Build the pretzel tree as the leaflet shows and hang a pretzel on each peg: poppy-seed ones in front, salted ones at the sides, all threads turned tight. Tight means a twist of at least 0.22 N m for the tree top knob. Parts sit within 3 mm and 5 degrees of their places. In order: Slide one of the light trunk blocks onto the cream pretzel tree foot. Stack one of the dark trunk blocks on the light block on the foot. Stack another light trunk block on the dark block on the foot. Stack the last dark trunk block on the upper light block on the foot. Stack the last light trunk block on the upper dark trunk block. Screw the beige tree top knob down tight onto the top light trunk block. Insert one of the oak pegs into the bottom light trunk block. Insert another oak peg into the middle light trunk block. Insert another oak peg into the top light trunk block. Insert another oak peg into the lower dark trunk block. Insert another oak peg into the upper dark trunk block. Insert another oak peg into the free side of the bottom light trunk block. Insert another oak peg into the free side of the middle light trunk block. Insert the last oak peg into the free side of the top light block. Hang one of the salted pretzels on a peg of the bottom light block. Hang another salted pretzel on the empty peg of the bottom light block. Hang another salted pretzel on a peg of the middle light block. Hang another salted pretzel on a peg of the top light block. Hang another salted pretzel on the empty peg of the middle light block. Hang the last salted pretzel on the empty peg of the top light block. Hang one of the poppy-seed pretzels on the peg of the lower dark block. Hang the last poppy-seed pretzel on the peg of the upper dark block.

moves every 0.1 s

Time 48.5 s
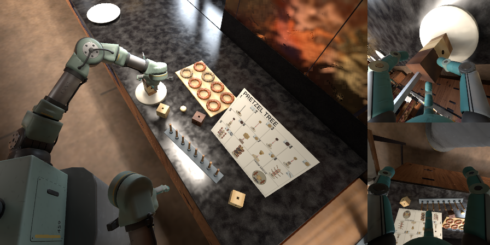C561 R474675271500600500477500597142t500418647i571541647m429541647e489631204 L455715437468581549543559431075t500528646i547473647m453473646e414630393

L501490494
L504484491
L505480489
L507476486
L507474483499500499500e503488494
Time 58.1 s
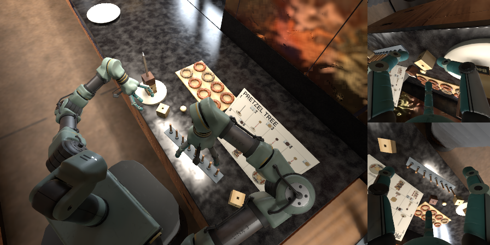C561 R517675321500600500426500567142t500418647i571541647m429541647e567631274 L450724409551583480433554551075t500528646i547473647m453473646e373697373

L537498502489485502500
L528498501491488501500
L516498500495493501500
hold
L501499498500499500500
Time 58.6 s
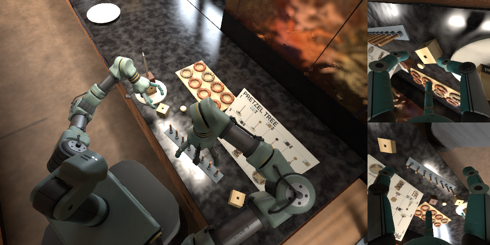C561 R517675321500600500426500567142t500418647i571541647m429541647e567631274 L462724410553582477424557532075t500528646i547473647m453473646e384700377

hold
hold
hold
hold
L501503498
L502509497
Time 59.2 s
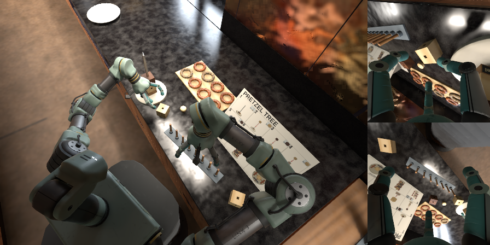C561 R517675321500600500426500567142t500418647i571541647m429541647e567631274 L462724410553582478425557532075t500528646i547473647m453473646e384700376

L503516496
L504520495
L506521495
L507520495
L507517495
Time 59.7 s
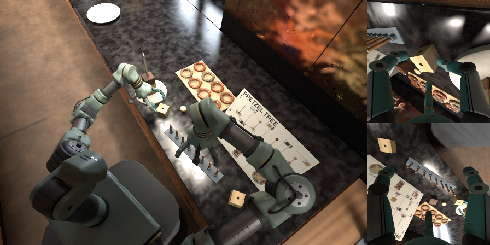C561 R517675321500600500426500567142t500418647i571541647m429541647e567631274 L464734409553582478425558532075t500528646i547473647m453473646e385705374

L506514496
L506511495
L506509496
L506507496
L505505497
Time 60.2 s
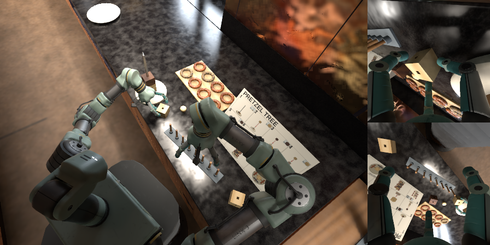C561 R517675321500600500426500567142t500418647i571541647m429541647e567631274 L467739408553582478425557532075t500528646i547473647m453473646e387708372

L503503497
hold
hold
hold
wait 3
L499497499
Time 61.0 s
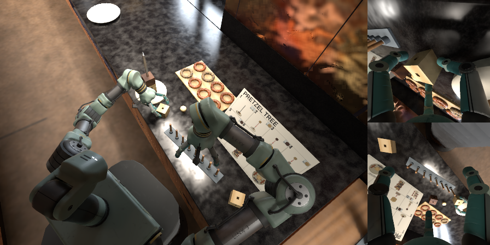C561 R517675321500600500426500567142t500418647i571541647m429541647e567631274 L468741407553582478425557532075t500528646i547473647m453473646e388709372

hold
hold
hold
L500499498i492504500m509506500
Li487507501m513508501
Li487507501m513507501
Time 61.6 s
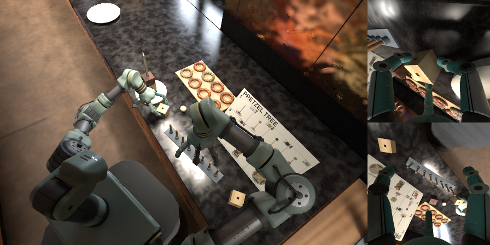C561 R517675321500600500426500567142t500418647i571541647m429541647e567631274 L468741407553582478425557532062t500528646i539478647m462478647e388709372

Li488507501m512507501
Li488507500m512507500
Li487507499m513507499
Li486507498m514507498
hold
Li487505498m514505498
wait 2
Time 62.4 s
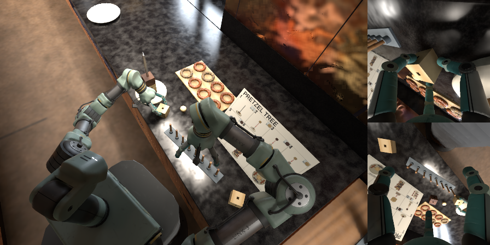C561 R517675321500600500426500567142t500418647i571541647m429541647e567631274 L468740407553582478425558532053t500528646i534483649m467483649e388709372

L499496499
L499491499
L499483499
L500475499500498500500e503493506
L499466501501495501500e503490508
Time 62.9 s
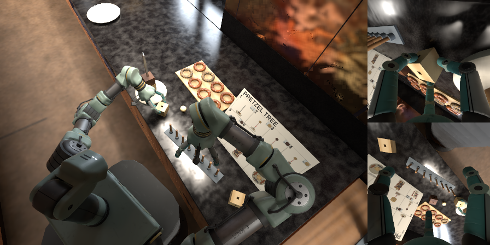C561 R517675321500600500426500567142t500418647i571541647m429541647e567631274 L468734408553582478424557530052t500528646i534485649m467486649e387707373

L498457503501491502500
L496447507501487502500
L496441508500484502500
L495437511500482502500
L494434512500480502500
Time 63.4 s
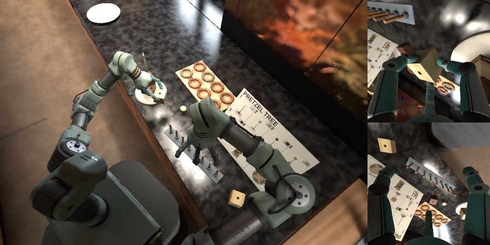C561 R517675321500600500426500567142t500418647i571541647m429541647e567631274 L466710412554584492417554513052t500528646i534485649m467486649e387698379

L492432513500479501500
L491431512500479501500
L489432512501479500500e500455516
L488433512501480500500e497450514
L486436515501481499500e495449511
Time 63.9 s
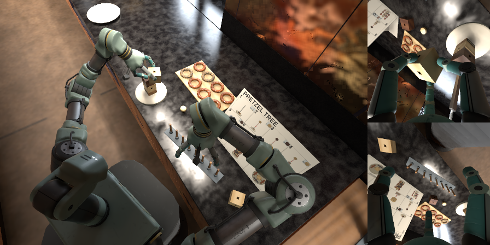C561 R517675321500600500426500567142t500418647i571541647m429541647e567631274 L461679419552585510417553485052t500528646i534485649m467486649e386679386

L484439518500482499500e497453508
L482448522501482498500e494459504
L480457525501482498500e495466502
L480469527501483498500
L481478527501485498500
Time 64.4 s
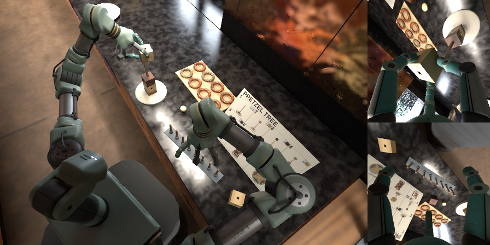C561 R517675321500600500426500567142t500418647i571541647m429541647e567631274 L453659431549583525426555463052t500528646i534485649m467486649e383660388

L484487523501489498500
L487492519501491498500e495492499
L492496511
hold
hold
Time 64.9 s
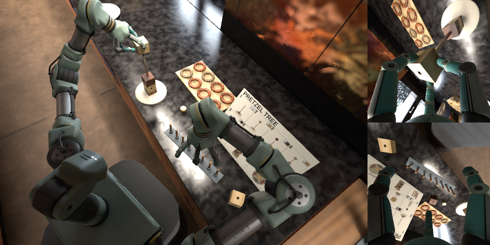C561 R517675321500600500426500567142t500418647i571541647m429541647e567631274 L448657439548582530431557456052t500528646i534485649m467486649e381657387

L500498497501500500500
hold
L500498498
hold
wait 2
L500499498
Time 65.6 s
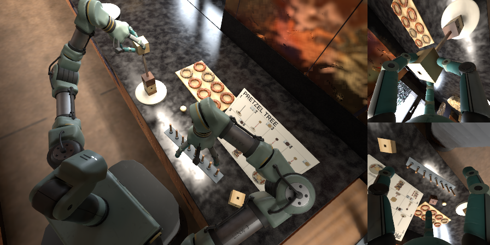C561 R517675321500600500426500567142t500418647i571541647m429541647e567631274 L448657439548582531431557456052t500528646i534485649m467486649e381657387

L500501498501499499500
L500503497501499498500
L500504497
L500505498501500498500
L500505498
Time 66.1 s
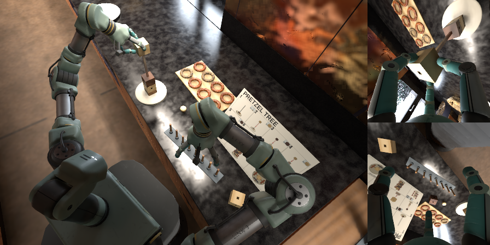C561 R517675321500600500426500567142t500418647i571541647m429541647e567631274 L448660439550580532432559456052t500528646i534485649m467486649e379659387

L500505498
L500504498
L500504498
L500504498
L500504498
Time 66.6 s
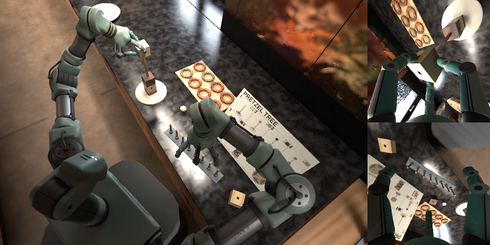C561 R517675321500600500426500567142t500418647i571541647m429541647e567631274 L448662438550580532433560456052t500528646i534485649m467486649e378662386

L500503498
L499504498
L499504498
L500504498
L500503498
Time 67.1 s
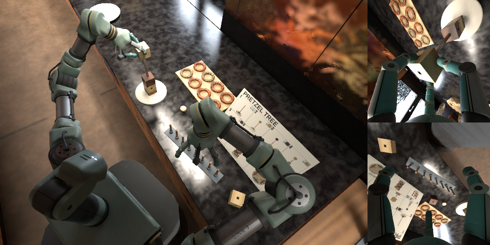C561 R517675321500600500426500567142t500418647i571541647m429541647e567631274 L448665439550580532433560456052t500528646i534485649m467486649e377663386

L500503498
L500503498
L500502498
L500501498
hold
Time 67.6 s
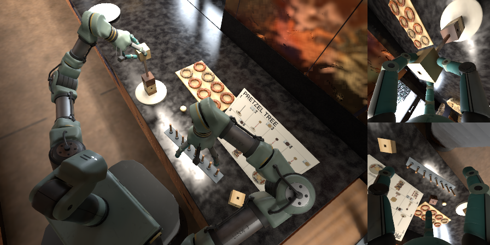C561 R517675321500600500426500567142t500418647i571541647m429541647e567631274 L448667439550580532433560456052t500528646i534485649m467486649e376664385

hold
hold
L500506498
L500515498
L500525498
L500530498
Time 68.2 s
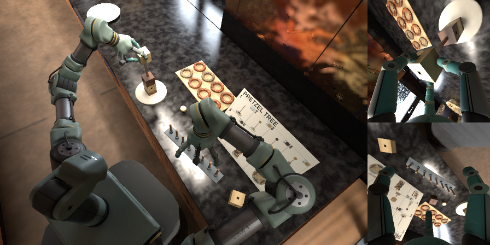C561 R517675321500600500426500567142t500418647i571541647m429541647e567631274 L448674439550580532433560456052t500528646i534485649m467486649e375667384

L500534498
L500536498
L500537498
L499537498
L499535498
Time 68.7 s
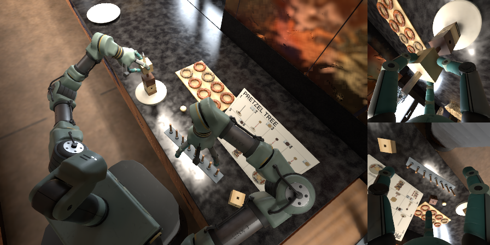C561 R517675321500600500426500567142t500418647i571541647m429541647e567631274 L448691439550580532433560456051t500528646i534485649m467486649e371676381

L500531498
L500524498
L500518498
L500511498
L500506498
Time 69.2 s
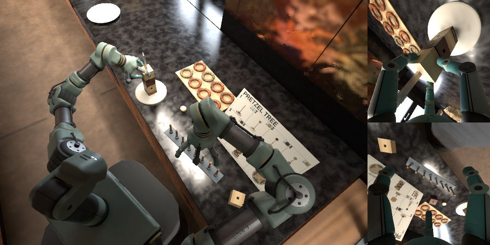C561 R517675321500600500426500567142t500418647i571541647m429541647e567631274 L448701439550580532433560456051t500528646i534485649m467486649e369682378

hold
hold
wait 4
Li517490500m483490500
Li519489500m481489500
Li520489500m480489500
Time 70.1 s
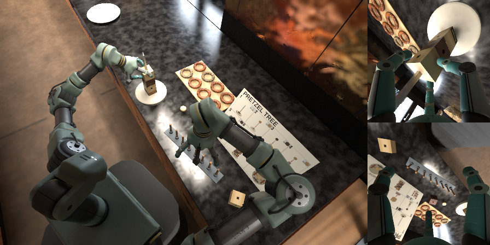C561 R517675321500600500426500567142t500418647i571541647m429541647e567631274 L448702438550580532433560456073t500528646i548477650m453478650e369682378

L500499498i509493498m490493498
Li499497497m500497497
Li496499498m504498498
Li495500498m504500498
Li497500499
Lm501500499
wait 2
R501505492499500504500 L498494497
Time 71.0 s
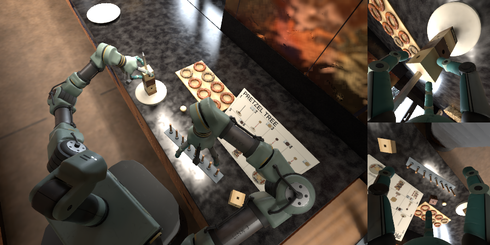C561 R517675321500600500426500567142t500418647i571541647m429541647e567631274 L448702438550580532433560456075t500528646i547473647m453473646e369682378

R503513485497499509500 L495490495
R505522477495499515500 L492484493
R507527472493499519500 L491480491
R507530469493499521500 L488475490
R506530469493499521500 L487473490
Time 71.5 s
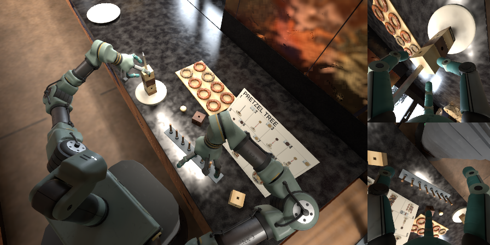C561 R518685311477597491426489566142t500418647i571541647m429541647e576646265 L445695436550580532433560456075t500528646i547473647m453473646e365678377

R504526473494499518500 L486474490
R503521478495499514500 L488477491
R502512487497499509500 L490481493
L492486495
R500500498 L495492496
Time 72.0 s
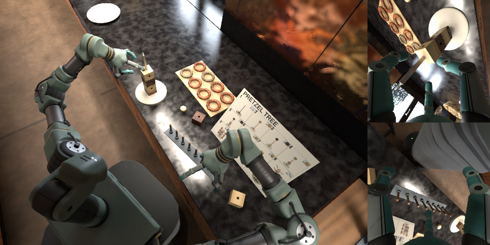C561 R519694303458590485429478566142t500418647i571541647m429541647e580659255 L440686433550580532433560456075t500528646i547473647m453473646e361672376

L498496497
hold
hold
hold
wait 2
R500498497
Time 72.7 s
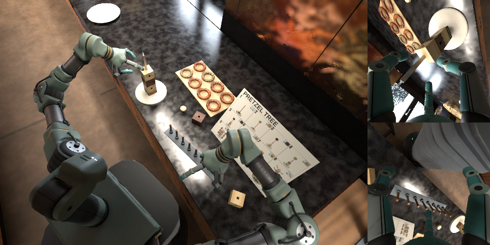C561 R519694303459590484428478567142t500418647i571541647m429541647e580659254 L439685433550580532433560456075t500528646i547473647m453473646e361672376

hold
R500498497
hold
hold
B500503500
B500510500
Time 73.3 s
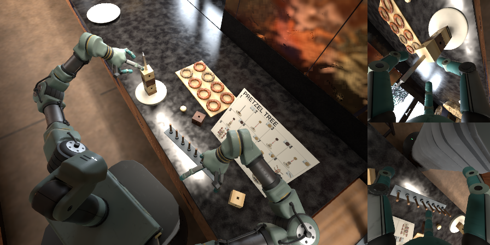C561 R519693303458590485429478566142t500418647i571541647m429541647e580659254 L439685433550580532433560456075t500528646i547473647m453473646e360672376

B500520500
B500531500
B500542500
B499550500
B499556500
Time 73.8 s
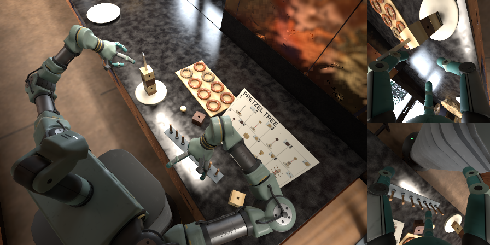C561 R504693316458590484429478567142t500418647i571541647m429541647e567659266 L424685446550580532433560456075t500528646i547473647m453473646e348672387

B500559500
B500561500
B500560500
B500558500
B500553500
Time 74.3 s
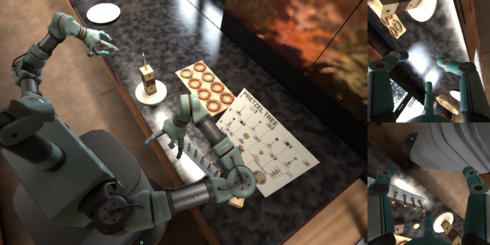C561 R481693337459590484428479567142t500418647i571541647m429541647e544659286 L401685467550580532433560456075t500528646i547473647m453473646e325672408

B499547500
B499538500
B500528500
B500517500
hold
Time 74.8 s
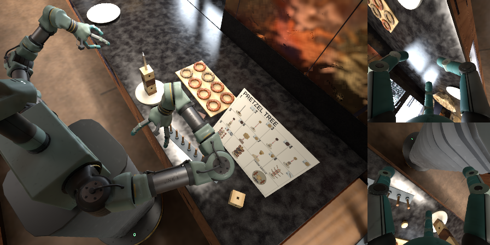C561 R469693347459590484428479566142t500418647i571541647m429541647e531659297 L389686477550580532433560456075t500528646i547473647m453473646e312672420

hold
hold
hold
hold
hold
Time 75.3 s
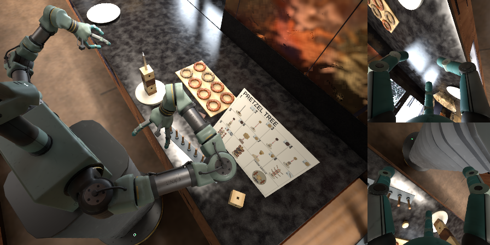C561 R470693346459590485429478567142t500418647i571541647m429541647e530659298 L390685477550580532433560456075t500528646i547473647m453473646e311672420

hold
hold
hold
hold
hold
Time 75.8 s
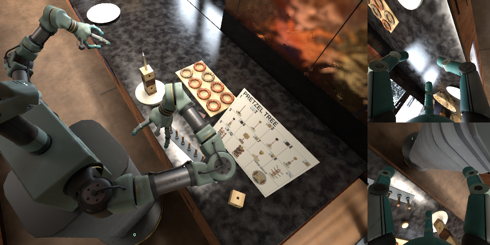C561 R470693346459590485429478567142t500418647i571541647m429541647e530659298 L390685477550580532433560456075t500528646i547473647m453473646e311672420

L503498490500502501500
L507497480500503502500
L513496468500506503500
L518495460501507503500
L524494450500510504500
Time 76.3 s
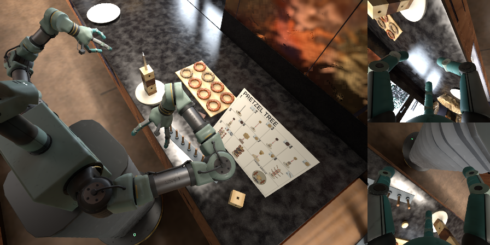C561 R470693347459590484428479567142t500418647i571541647m429541647e530659298 L395684465549582529427557462075t500528646i547473647m453473646e311671420

L528494444500511505500
L533496442500513506500
L537499443500513505500
L542502447500513505500
L547504451500513505500
